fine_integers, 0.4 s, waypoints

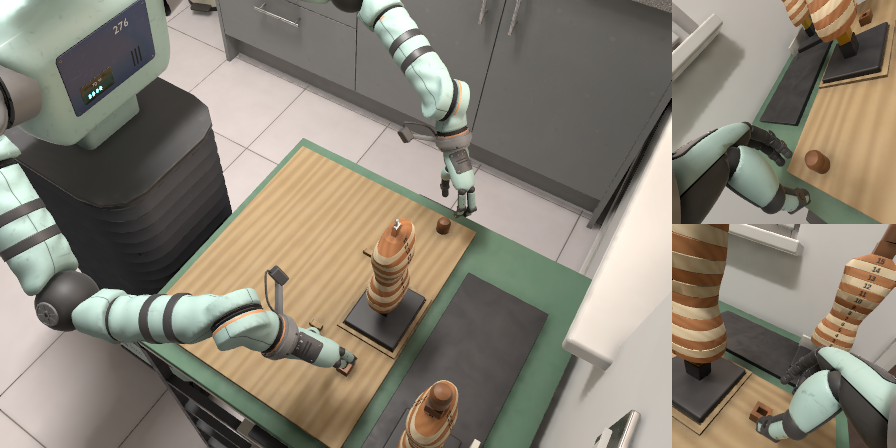R 641 -135 100, 0 46 -89, 100 0 0, 29, tips 12 10 104, 12 68 105, 5 37 62. L 657 249 71, 0 0 -100, -87 50 0, 38, tips 13 -14 105, 20 -65 105, 5 -65 105. Base. Camera 856 -448 983, -32 48 -82, 83 55 -1
64106,-13518,9987,-19562,-19615,-4737,2947,1237,1036,10441,1243,6798,10499,513,3690,6210,65691,24870,7091,15662,-27178,12,3835,1287,-1380,10462,1985,-6482,10544,526,-6467,10532,0,0,0

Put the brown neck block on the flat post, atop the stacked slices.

63861,-14880,7064,-19587,-19605,-4695,2910,1218,1006,10462,1239,6803,10496,514,3691,6221,65703,24893,7068,15662,-27176,13,3846,1292,-1326,10460,2067,-6477,10544,529,-6438,10534,-2,-7,0
